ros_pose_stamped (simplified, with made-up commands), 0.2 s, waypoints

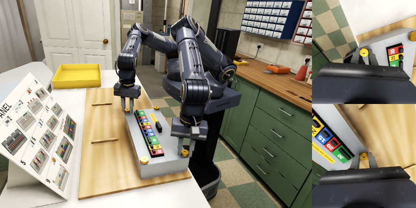R 544 113 91, 0 0 -100, 72 -69 0, 25. L 488 470 91, 1 0 -100, 78 -62 1, 25. Base. Camera 861 850 532, -48 -75 -45, -86 51 6
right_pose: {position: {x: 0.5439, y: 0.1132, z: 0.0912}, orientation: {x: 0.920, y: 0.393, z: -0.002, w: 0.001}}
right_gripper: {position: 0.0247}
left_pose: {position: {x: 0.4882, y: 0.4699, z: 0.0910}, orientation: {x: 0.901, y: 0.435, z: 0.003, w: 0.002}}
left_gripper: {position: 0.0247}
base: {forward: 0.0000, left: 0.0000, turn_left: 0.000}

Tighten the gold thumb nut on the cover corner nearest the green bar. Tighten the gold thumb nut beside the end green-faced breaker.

right_pose: {position: {x: 0.5443, y: 0.1126, z: 0.0906}, orientation: {x: 0.998, y: -0.056, z: -0.001, w: 0.004}}
right_gripper: {position: 0.0002}
left_pose: {position: {x: 0.4877, y: 0.4703, z: 0.0906}, orientation: {x: 1.000, y: -0.012, z: -0.001, w: -0.002}}
left_gripper: {position: 0.0000}
base: {forward: 0.0000, left: -0.0009, turn_left: 0.001}
